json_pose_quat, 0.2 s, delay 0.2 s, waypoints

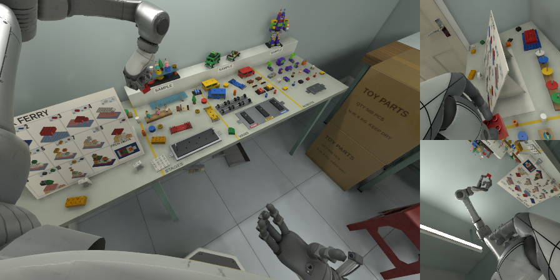R 228 -134 334, 12 28 95, 43 85 -31, 104, tips 9 -10 133, 25 112 135, 7 113 135, -11 113 131. L 658 375 266, 20 4 -98, 83 -54 15, 6, tips 17 -34 123, 18 -65 124, 7 -48 69, -11 -46 61. Base. Camera 126 15 700, 59 11 -80, 19 -98 0
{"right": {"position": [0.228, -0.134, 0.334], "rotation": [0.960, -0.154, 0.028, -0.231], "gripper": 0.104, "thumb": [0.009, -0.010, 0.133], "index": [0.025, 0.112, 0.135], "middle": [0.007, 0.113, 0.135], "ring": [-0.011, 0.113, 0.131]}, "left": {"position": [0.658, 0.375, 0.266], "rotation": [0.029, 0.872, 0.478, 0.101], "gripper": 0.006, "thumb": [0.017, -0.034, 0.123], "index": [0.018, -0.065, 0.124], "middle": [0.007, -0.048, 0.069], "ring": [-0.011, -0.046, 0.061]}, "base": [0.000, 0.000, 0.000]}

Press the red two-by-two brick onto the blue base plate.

{"right": {"position": [0.228, -0.134, 0.333], "rotation": [0.961, -0.153, 0.025, -0.229]}, "left": {"position": [0.643, 0.390, 0.290], "rotation": [0.026, 0.805, 0.583, 0.104], "gripper": 0.000, "thumb": [0.017, -0.040, 0.121], "index": [0.019, -0.060, 0.122], "middle": [0.007, -0.048, 0.068], "ring": [-0.011, -0.046, 0.062]}}
